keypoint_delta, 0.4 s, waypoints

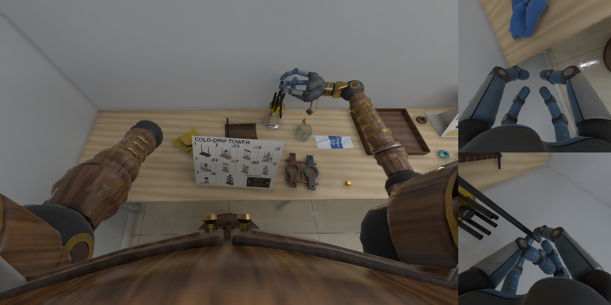R 260 613 668, -88 27 39, -12 -93 36, 0, tips 0 34 119, 11 -1 179, 0 35 179, -16 0 182. L -616 738 94, -32 87 37, 92 19 35, 38, tips 0 29 179, 29 0 179, 0 -29 179, -29 0 179. Base. Camera 951, 0 89 45, 100 0 0

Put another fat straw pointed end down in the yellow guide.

R572485510489443508494440496t500500500i493500496m500500500r506500497 L500500501500500500500501500t500500500i500500500m500500500r500500500 B500500500
